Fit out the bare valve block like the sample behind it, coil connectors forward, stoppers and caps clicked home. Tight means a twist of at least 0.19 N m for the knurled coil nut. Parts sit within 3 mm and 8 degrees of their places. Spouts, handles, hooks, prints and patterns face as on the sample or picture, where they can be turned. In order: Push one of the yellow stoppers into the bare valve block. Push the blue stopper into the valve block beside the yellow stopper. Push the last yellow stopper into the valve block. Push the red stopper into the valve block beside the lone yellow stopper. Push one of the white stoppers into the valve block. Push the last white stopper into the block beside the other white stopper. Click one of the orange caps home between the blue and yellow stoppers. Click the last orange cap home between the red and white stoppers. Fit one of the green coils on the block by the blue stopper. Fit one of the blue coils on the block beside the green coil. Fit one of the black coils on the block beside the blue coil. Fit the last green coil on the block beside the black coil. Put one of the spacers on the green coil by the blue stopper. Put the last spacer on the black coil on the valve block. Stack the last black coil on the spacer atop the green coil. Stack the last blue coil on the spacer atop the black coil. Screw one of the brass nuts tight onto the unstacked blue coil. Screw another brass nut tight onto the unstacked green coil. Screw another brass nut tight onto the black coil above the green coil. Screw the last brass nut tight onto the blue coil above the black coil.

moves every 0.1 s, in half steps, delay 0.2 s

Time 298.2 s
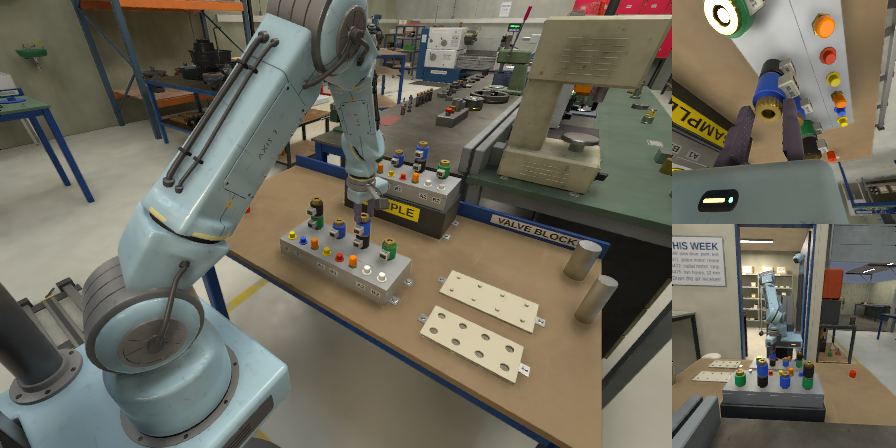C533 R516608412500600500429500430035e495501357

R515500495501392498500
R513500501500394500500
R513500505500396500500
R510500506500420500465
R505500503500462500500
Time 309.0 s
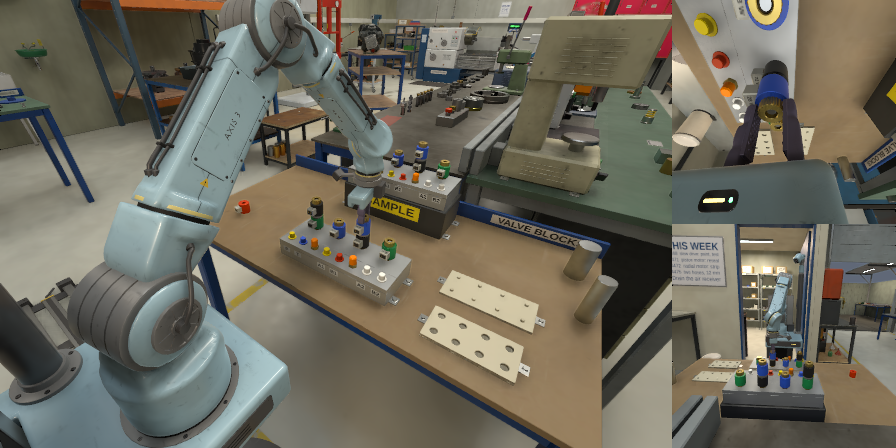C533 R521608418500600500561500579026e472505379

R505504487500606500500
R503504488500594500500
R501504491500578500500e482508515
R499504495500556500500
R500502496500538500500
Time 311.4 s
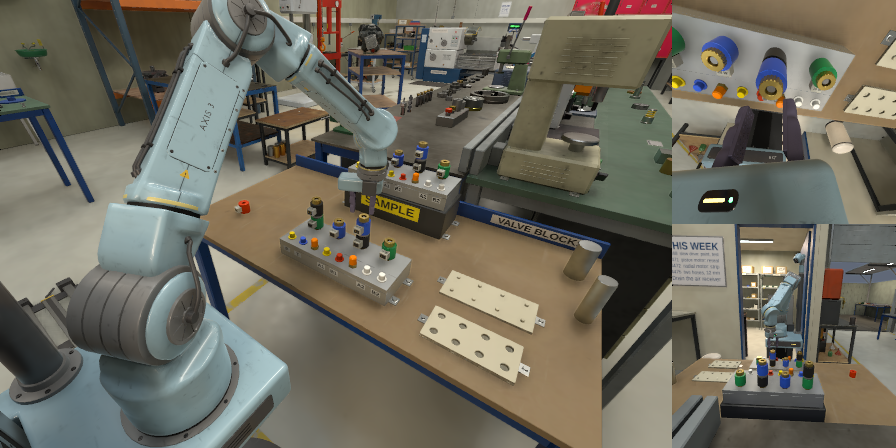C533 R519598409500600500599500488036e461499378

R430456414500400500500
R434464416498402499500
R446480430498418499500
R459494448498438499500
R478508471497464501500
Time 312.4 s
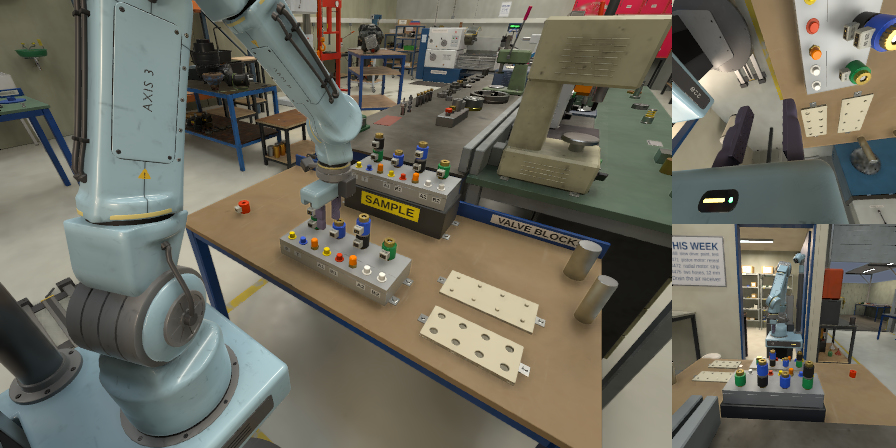C533 R499589385500600500562500578036e455480348

hold
hold
hold
hold
hold
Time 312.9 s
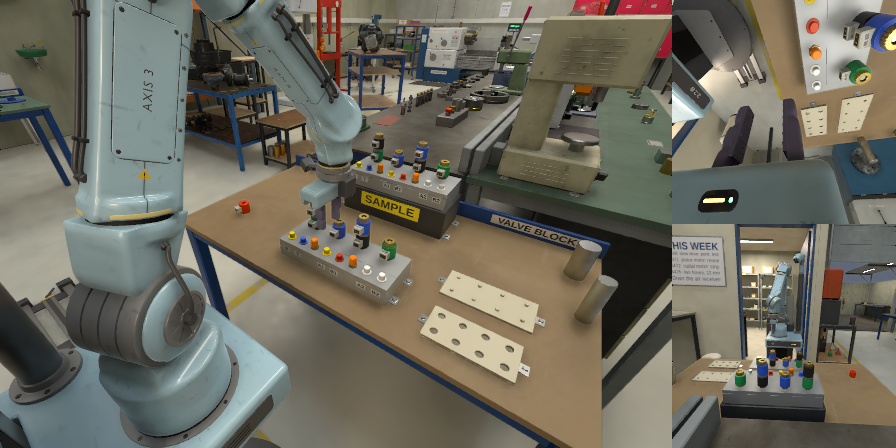C533 R499589385500600500562500578036e455480348

hold
hold
hold
hold
hold
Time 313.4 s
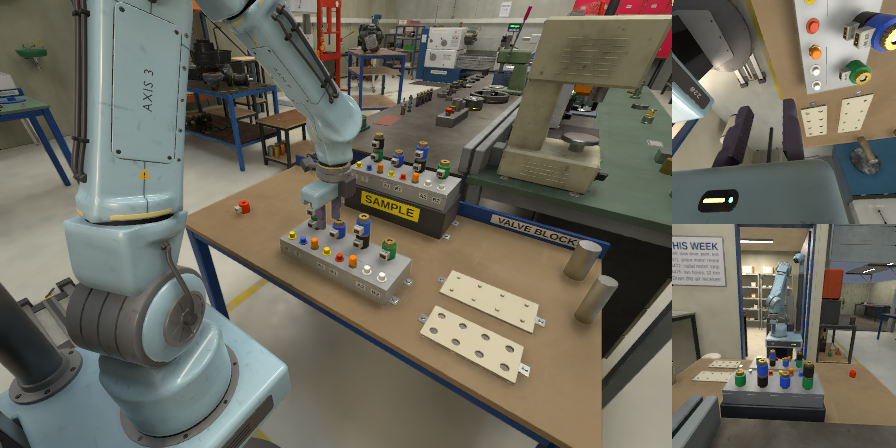C533 R499589385500600500562500578036e455480348

done
